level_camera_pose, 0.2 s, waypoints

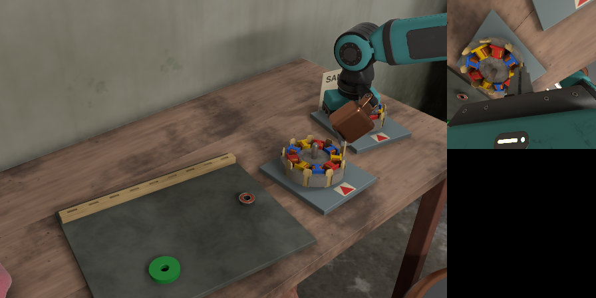R 277 620 929, 0 100 0, 99 0 17, 3. Camera 710, 0 57 82, 100 0 0
R569655482500600500599500517003

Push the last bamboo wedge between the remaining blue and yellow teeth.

R569657482500600500599500517000
